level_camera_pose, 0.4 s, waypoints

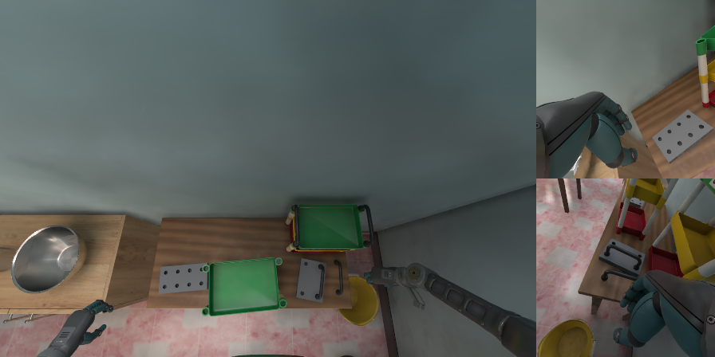R 451 988 -71, 27 94 -22, -91 32 26, 35, tips 15 22 125, 24 72 125, 6 72 125, -10 40 66. L -498 777 -157, 0 100 0, -1 0 -100, 30, tips 15 -24 124, 24 -70 125, 6 -69 125, -10 -41 66. Base. Head 0 69. Camera 1144, 0 93 36, 100 0 0
R613747232527594478409532526035t500500500i500500500m500500500r500500500 L375694211500600500499500400030t500500500i500500500m500500500r500500500 B500500500 E500500

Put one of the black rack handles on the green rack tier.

R581755235500600501400500504036r500500499 E499500
